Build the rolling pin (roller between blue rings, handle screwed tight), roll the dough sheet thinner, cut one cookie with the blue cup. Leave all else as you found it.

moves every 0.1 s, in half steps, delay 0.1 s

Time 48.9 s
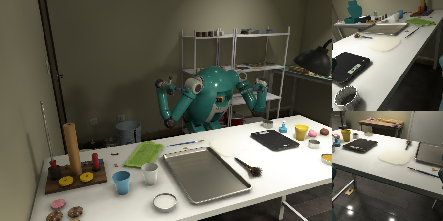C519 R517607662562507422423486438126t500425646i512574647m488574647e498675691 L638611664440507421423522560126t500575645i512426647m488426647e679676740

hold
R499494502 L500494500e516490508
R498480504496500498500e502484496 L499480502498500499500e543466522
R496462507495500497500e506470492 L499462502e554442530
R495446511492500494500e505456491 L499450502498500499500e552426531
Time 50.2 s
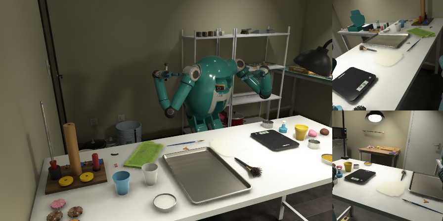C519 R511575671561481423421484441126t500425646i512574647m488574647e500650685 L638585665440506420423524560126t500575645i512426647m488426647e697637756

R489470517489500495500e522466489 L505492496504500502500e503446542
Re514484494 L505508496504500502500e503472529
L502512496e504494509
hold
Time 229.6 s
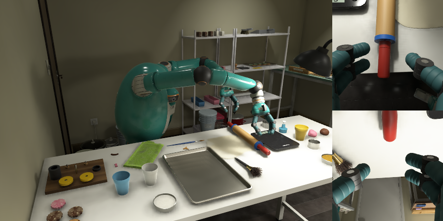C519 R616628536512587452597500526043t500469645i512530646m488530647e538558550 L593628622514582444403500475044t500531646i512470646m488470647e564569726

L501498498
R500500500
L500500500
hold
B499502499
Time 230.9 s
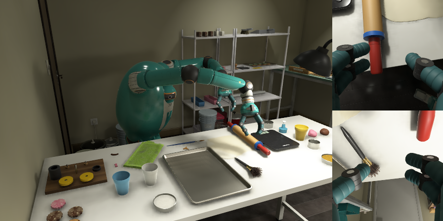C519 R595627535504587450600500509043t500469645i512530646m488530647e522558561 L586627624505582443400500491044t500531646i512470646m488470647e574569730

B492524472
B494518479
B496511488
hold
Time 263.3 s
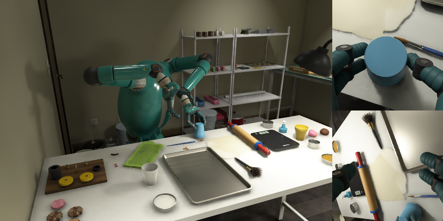C519 R516594534559574469423563505080t500451646i512548647m488548646e407554546 L540643593540573445417503445045t500530645i512470646m488466647e560557668

hold
hold
L502484501
L504472502499500502500
L507476504494500508500
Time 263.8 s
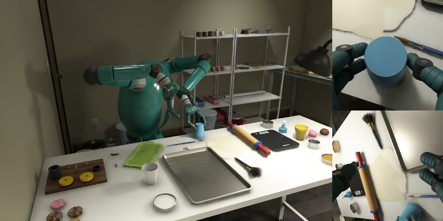C519 R516594534559574469423563505080t500451646i512548647m488548646e407554546 L541641593540573445417503445045t500530645i512470646m488466647e561555669

L510490503486500513500
L516498504481500520500
L520500505479500523500
L519500507477500524500e543534562
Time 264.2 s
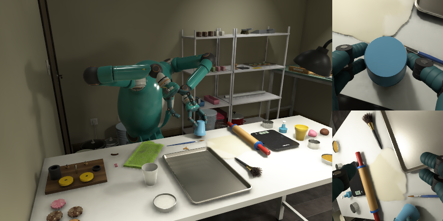C519 R515594534559574469423563505080t500451646i512548647m488548646e407554546 L543638593531571437417487445045t500530645i512470646m488466647e569559679

L519500507476500526500
L521500508476500526500
L521500506476500526500
L520502505476500526500e526570576
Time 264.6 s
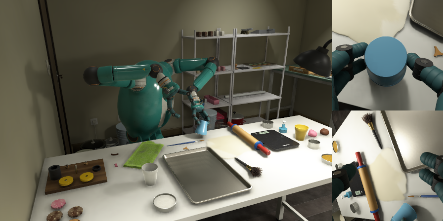C519 R515594534559574469423564505080t500451646i512548647m488548646e407554546 L547638595517562423424459450045t500530645i512470646m488466647e577570694

L520502505475502523500e519592582
L521502508475500523500e508616590
L521502508476500526500e494624587
L521502506476500526500e482612576
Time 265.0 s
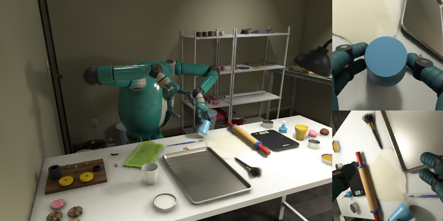C519 R516594534559574469423563505080t500451646i512548647m488548646e407554546 L551638596506549413434437460045t500530645i512470646m488466647e579593712

L521502506476500526500e475594563
L520502505477500524500e473580553
L517502506477500522500e472570542
L515502505480500517500e473558531
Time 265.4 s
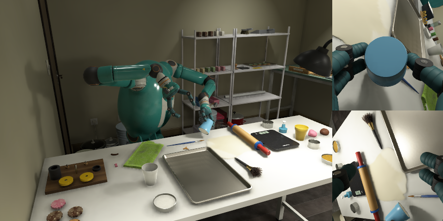C519 R515594534559574469423563505080t500451646i512548647m488548646e407554546 L555638597498533406447420473045t500530645i512470646m488466647e573611724

L512502504485500512500e477542522
L504500502491500509500
hold
hold
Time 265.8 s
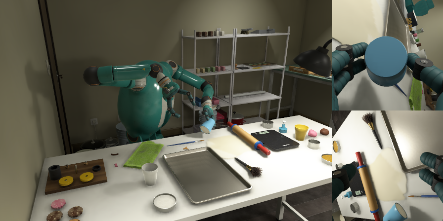C519 R515594534559574469423564505080t500451646i512548647m488548646e407554546 L557638597496526403452415479045t500530645i512470646m488466647e570616727

L500502500
hold
hold
hold
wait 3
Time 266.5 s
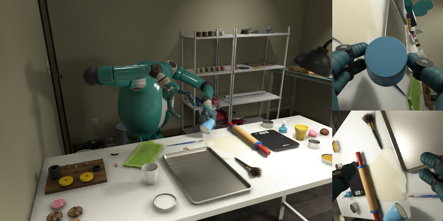C519 R515594534559574469423563505080t500451646i512548647m488548646e407554546 L557638597496526403452415479045t500530645i512470646m488466647e570616727

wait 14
L504498502505500494500
L509496505514498487500e509482496
L512496506518498482500e512476495
L514496507520500479500e515468492
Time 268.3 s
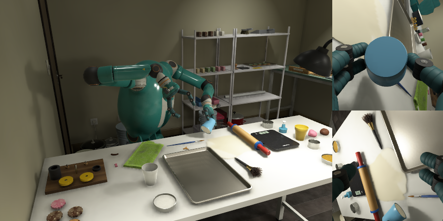C519 R515594534559574469423564505080t500451646i512548647m488548646e407554546 L559638598499534406446421472045t500530645i512470646m488466647e572613726

L514496507521500477500e517466488
L514496507523500476500e514468485
L514496507523500476500
L516494508523500476500
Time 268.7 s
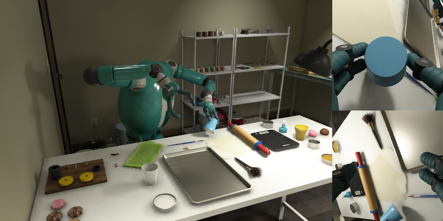C519 R515594534559574469423564505080t500451646i512548647m488548646e407554546 L562637600507549413432438460045t500530645i512470646m488466647e575605723

L516498508524500474500
L516496508524500474500
L514496507523500476500
L514496507523500476500
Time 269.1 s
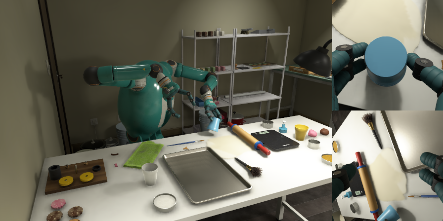C519 R516594534559574469423563505080t500451646i512548647m488548646e407554546 L566637602518562423423460451045t500530645i512470646m488466647e578596718

L512496506522498475500
L512498506521498477500
L511498505519500480500e504466471
L507502504514500485500e502472474
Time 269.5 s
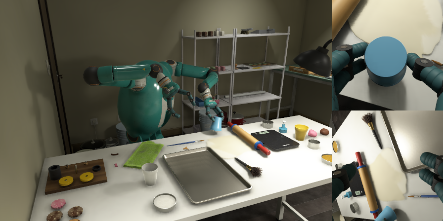C519 R516594534559574469423563505080t500451646i512548647m488548646e407554546 L569637604530569435417485446045t500530645i512470646m488466647e579588712

L504512502509500491500
L504512502
L504462502
L502422501
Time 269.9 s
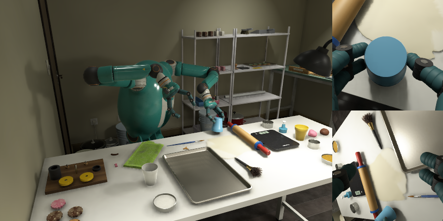C519 R516594534559574469423563505080t500451646i512548647m488548646e407554546 L570635605532570437417488445045t500530645i512470646m488466647e580585710

L500482500
L498562499
L500518500
L502440501e504456500
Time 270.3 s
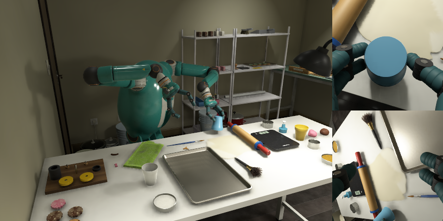C519 R516595534559574469423563505080t500451646i512548647m488548646e407554546 L570635605532571437417488445045t500530645i512470646m488466647e580586710

L500482500e501482498
L497570501e495544497
L500572500
L500524500
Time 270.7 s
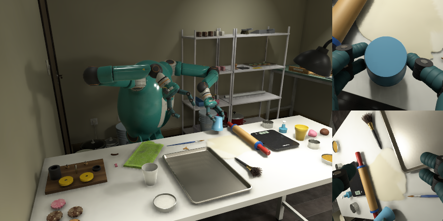C519 R516595534559574469423563505080t500451646i512548647m488548646e407554546 L570640605532570437417488445045t500530645i512470646m488466647e579588710

hold
hold
L500502500
hold
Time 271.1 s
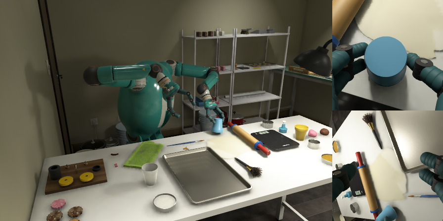C519 R515594534559574469423564505080t500451646i512548647m488548646e407554546 L570640605532570436417488445045t500530645i512470646m488466647e579588710

hold
hold
L500498500
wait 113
L501468503497500501500
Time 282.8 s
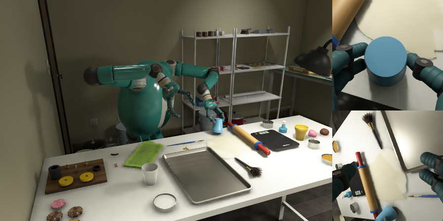C519 R515594534559574469423563505080t500451646i512548647m488548646e407554546 L570640605532570436417488445045t500530645i512470646m488466647e579588710

L503438504496500503500
L503426504495500504500
L501446503495500504500
L502536501
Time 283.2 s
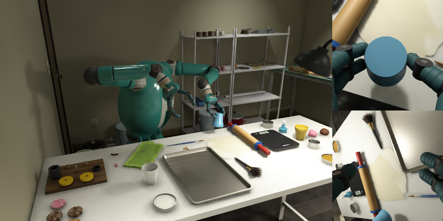C519 R515594534559574469423564505080t500451646i512548647m488548646e407554546 L570627605531569434418485446045t500530645i512470646m488466647e580581713

L503620499499500502500e490578502
L500602500e491564500
L500528500
L499466502
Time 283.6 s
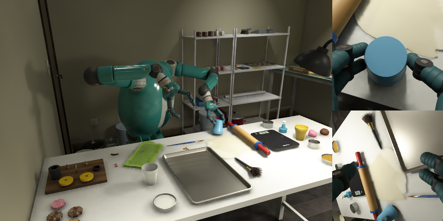C519 R516594534559574469423563505080t500451646i512548647m488548646e407554546 L571643605530569434418483446045t500530645i512470646m488467647e579591713

L499428502
L500410500
L500432500
L500526500e499512497
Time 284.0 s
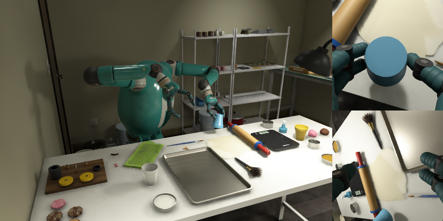C519 R515594534559574469423564505080t500451646i512548647m488548646e407554546 L570627605530569434418483446045t500530645i512470646m488467647e580581713

L501616498e492572498
L500602500
hold
L499490502
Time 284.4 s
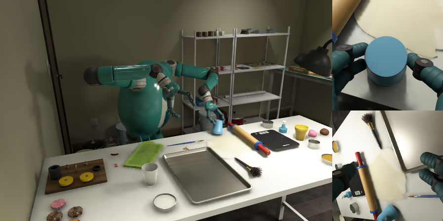C519 R516594534559574469423563505080t500451646i512548647m488548646e407554546 L571643605530569433418483446045t500531645i512470646m488467647e579592713

L499476502
L501478498
L500492500
hold
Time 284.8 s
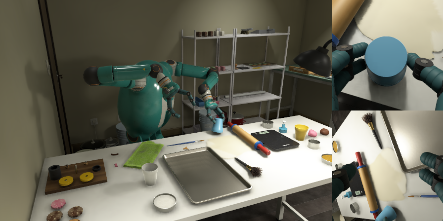C519 R516594534559574469423563505080t500451646i512548647m488548646e407554546 L570640605530569434418483446045t500530645i512470646m488467647e579589713

hold
L500442500
L502382501
L500356500e504398500
L498386499e500418500
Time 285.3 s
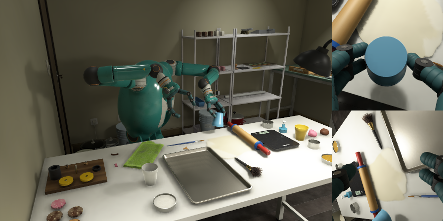C519 R516594534559574469423564505080t500451646i512548647m488548646e407554546 L571623605530569434418483446045t500530645i512470646m488467647e580575713

L501538498e499522497
L503664499e497608496
L502542501e501528498
L499364502e503410504
